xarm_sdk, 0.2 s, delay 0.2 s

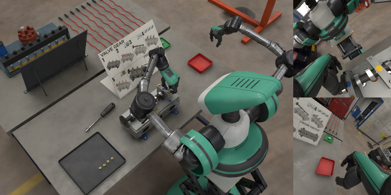R 472 -401 251, -1 0 -100, 97 -26 -1, 22, tips 15 21 124, 16 72 125, 6 44 74, -10 40 66, -21 39 60. L 432 -14 168, 0 1 -100, 100 10 0, 7, tips 17 -31 107, 18 -63 108, 6 -44 74, -10 -40 66, -21 -39 59. Base. Camera -257 697 1404, 47 -38 -80, -65 -76 -2
right.set_servo_cartesian([471.8, -400.6, 251.3, -179.7, 0.1, 75.1])
right.set_gripper_position(198)
right.move_thumb(15.2, 20.7, 124.3)
right.move_index(15.6, 72.4, 125.1)
right.move_middle(6.1, 43.7, 74.0)
right.move_ring(-9.6, 39.8, 66.3)
right.move_little(-20.8, 39.1, 60.0)
left.set_servo_cartesian([432.0, -13.7, 167.6, -179.8, -0.4, 95.7])
left.set_gripper_position(64)
left.move_thumb(17.1, -31.2, 106.8)
left.move_index(17.7, -63.3, 108.2)
left.move_middle(5.9, -43.6, 73.8)
left.move_ring(-10.0, -40.2, 66.1)
left.move_little(-21.3, -39.2, 59.2)
base.move(0.0, 0.0, 0.0)

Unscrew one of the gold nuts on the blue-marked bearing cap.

right.set_servo_cartesian([471.7, -400.3, 251.4, -179.7, 0.1, 75.1])
right.move_thumb(15.2, 20.8, 124.3)
right.move_index(15.6, 72.5, 125.1)
right.move_ring(-9.7, 39.7, 66.2)
right.move_little(-20.6, 39.1, 60.1)
left.set_servo_cartesian([431.1, -13.4, 157.4, -179.8, -0.4, 95.7])
left.set_gripper_position(65)
left.move_index(17.6, -62.9, 108.1)
left.move_middle(5.8, -43.9, 74.2)
left.move_ring(-10.1, -40.3, 66.3)
left.move_little(-21.0, -39.2, 59.2)
base.move(0.1, -0.1, 0.0)
